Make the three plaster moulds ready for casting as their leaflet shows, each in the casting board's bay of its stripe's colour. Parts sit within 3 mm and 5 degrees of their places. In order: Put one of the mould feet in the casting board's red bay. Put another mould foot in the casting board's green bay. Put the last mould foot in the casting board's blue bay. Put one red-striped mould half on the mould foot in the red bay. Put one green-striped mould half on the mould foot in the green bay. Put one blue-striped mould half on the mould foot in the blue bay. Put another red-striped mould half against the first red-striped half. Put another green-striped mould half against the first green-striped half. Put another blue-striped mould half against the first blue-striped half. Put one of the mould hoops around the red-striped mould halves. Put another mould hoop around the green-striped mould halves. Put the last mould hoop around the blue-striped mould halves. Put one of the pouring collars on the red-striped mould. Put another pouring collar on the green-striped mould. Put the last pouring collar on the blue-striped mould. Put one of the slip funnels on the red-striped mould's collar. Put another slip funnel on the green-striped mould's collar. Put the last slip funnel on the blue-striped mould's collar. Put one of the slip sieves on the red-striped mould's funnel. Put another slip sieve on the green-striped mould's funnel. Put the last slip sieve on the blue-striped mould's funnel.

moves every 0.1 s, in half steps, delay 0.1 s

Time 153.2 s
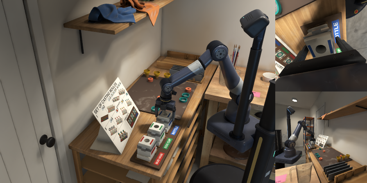C531 R541747582501600500591499458098e609640592

hold
hold
R502480502
R501458504
R499434523
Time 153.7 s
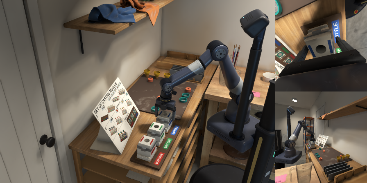C531 R541745582501600500591499458098e611639592

R496424548502496500500
R494442585505492497500
R492472614509488496500
R489496631509486496500
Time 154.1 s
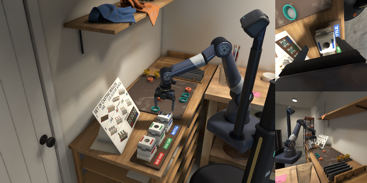C531 R540732596502600503592499462098e614637598

R489506631512484497500
R490512633514482497500
R489514631514482497500
R489516631514480497500
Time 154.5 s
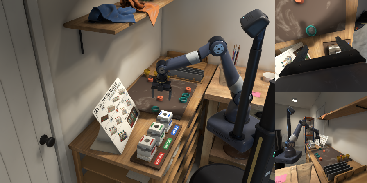C531 R537733624504599511596499473098e610640608

R489516631514480497500
R487514632514480499500
R487514630514480499500
R489514629516478499500
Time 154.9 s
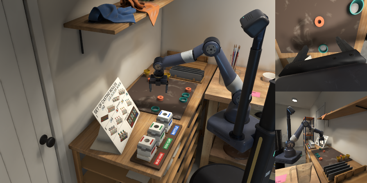C531 R534737652503598520599499488098e605645618

R487514632516478501500
R487514630515480501500
R487514632515480501500
R487514630515480503500
